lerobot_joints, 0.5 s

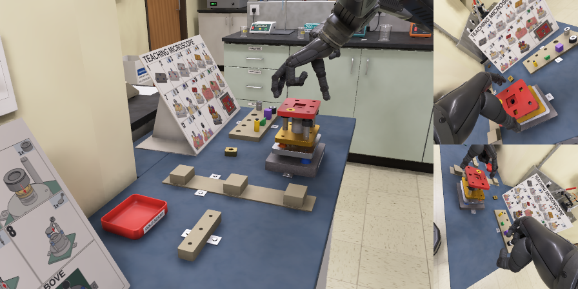R joints 112 79 -88 114 106 -70 -9, 415 -302 202, 0 0 -100, 71 71 0, 16, tips 17 25 106, 17 69 108, 6 43 74, -10 40 66, -22 39 59. L joints 134 15 -112 116 83 -70 102, 425 -4 180, 0 0 -100, -100 -2 0, 96, tips 15 12 123, 24 -105 124, 7 -106 125, -10 -40 70, -21 -39 62. Torso joints 258. Base. Camera 265 906 439, 36 -84 -40, -92 -38 -2
{"right_j1.pos": 111.7, "right_j2.pos": 79.1, "right_j3.pos": -88.1, "right_j4.pos": 114.1, "right_j5.pos": 106.5, "right_j6.pos": -69.8, "right_j7.pos": -8.5, "right_grip.pos": 17, "right_thumb_x.pos": 17.3, "right_thumb_y.pos": 24.7, "right_thumb_z.pos": 106.4, "right_index_x.pos": 17.2, "right_index_y.pos": 68.9, "right_index_z.pos": 108.1, "right_middle_x.pos": 6.4, "right_middle_y.pos": 43.3, "right_middle_z.pos": 73.8, "right_ring_x.pos": -10.1, "right_ring_y.pos": 40.2, "right_ring_z.pos": 66.1, "right_little_x.pos": -21.5, "right_little_y.pos": 39.0, "right_little_z.pos": 59.3, "left_j1.pos": 133.5, "left_j2.pos": 15.1, "left_j3.pos": -112.4, "left_j4.pos": 115.5, "left_j5.pos": 82.8, "left_j6.pos": -70.2, "left_j7.pos": 102.2, "left_grip.pos": 100, "left_thumb_x.pos": 14.9, "left_thumb_y.pos": 12.0, "left_thumb_z.pos": 123.1, "left_index_x.pos": 23.5, "left_index_y.pos": -105.2, "left_index_z.pos": 124.0, "left_middle_x.pos": 6.5, "left_middle_y.pos": -106.2, "left_middle_z.pos": 125.0, "left_ring_x.pos": -9.7, "left_ring_y.pos": -39.8, "left_ring_z.pos": 69.6, "left_little_x.pos": -21.0, "left_little_y.pos": -38.8, "left_little_z.pos": 61.6, "t1.pos": 258.5, "forward.pos": 0.0, "left.pos": 0.0, "turn_left.pos": 0.0}

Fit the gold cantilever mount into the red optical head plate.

{"right_j1.pos": 111.6, "right_j2.pos": 79.1, "right_j3.pos": -88.2, "right_j4.pos": 114.1, "right_j5.pos": 106.4, "right_j6.pos": -69.6, "right_j7.pos": -8.6, "right_grip.pos": 17, "right_thumb_x.pos": 17.5, "right_thumb_y.pos": 24.7, "right_thumb_z.pos": 106.4, "right_index_x.pos": 17.2, "right_index_y.pos": 69.0, "right_index_z.pos": 108.2, "right_middle_x.pos": 6.5, "right_middle_y.pos": 43.9, "right_middle_z.pos": 73.4, "right_ring_x.pos": -10.2, "right_ring_y.pos": 40.5, "right_ring_z.pos": 65.3, "right_little_x.pos": -21.0, "right_little_y.pos": 39.0, "right_little_z.pos": 58.6, "left_j1.pos": 126.4, "left_j2.pos": 23.7, "left_j3.pos": -111.7, "left_j4.pos": 106.4, "left_j5.pos": 82.7, "left_j6.pos": -55.6, "left_j7.pos": 65.4, "left_grip.pos": 62, "left_thumb_x.pos": 15.1, "left_thumb_y.pos": -9.5, "left_thumb_z.pos": 124.2, "left_index_x.pos": 23.5, "left_index_y.pos": -78.5, "left_index_z.pos": 125.2, "left_middle_x.pos": 6.5, "left_middle_y.pos": -83.6, "left_middle_z.pos": 125.0, "left_ring_x.pos": -9.9, "left_ring_y.pos": -40.0, "left_ring_z.pos": 66.5, "left_little_x.pos": -21.2, "left_little_y.pos": -38.7, "left_little_z.pos": 59.6, "t1.pos": 259.2, "forward.pos": 0.0, "left.pos": -0.1, "turn_left.pos": 0.0}
